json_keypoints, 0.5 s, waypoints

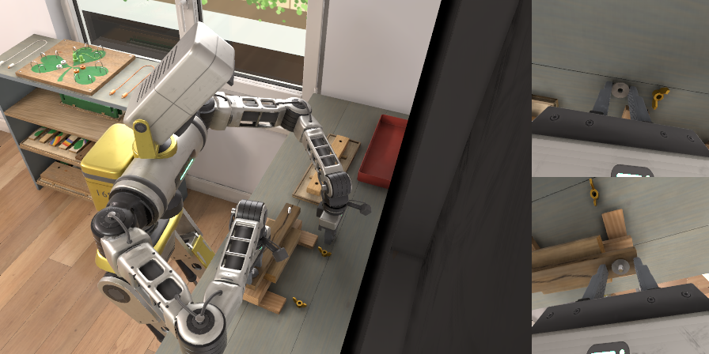R 303 -92 111, 0 -1 -100, -15 -99 1, 46. L 460 155 12, 0 0 -100, -15 -99 0, 29. Base. Camera 532 -759 1115, -20 69 -69, 96 28 0
{"right": {"points": [302.6, -91.4, 231.4, 307.6, -59.4, 111.2, 297.5, -124.7, 111.5]}, "left": {"points": [459.7, 155.1, 132.0, 456.1, 130.9, 12.0, 463.6, 179.3, 12.0]}, "base": [0.0, 0.0, 0.000]}

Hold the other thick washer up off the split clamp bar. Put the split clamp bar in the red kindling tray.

{"right": {"points": [302.6, -91.5, 237.9, 304.0, -82.3, 117.8, 300.9, -102.0, 117.9]}, "left": {"points": [459.6, 154.4, 140.5, 454.5, 120.8, 20.5, 465.0, 187.9, 20.5]}, "base": [0.1, 0.0, 0.000]}
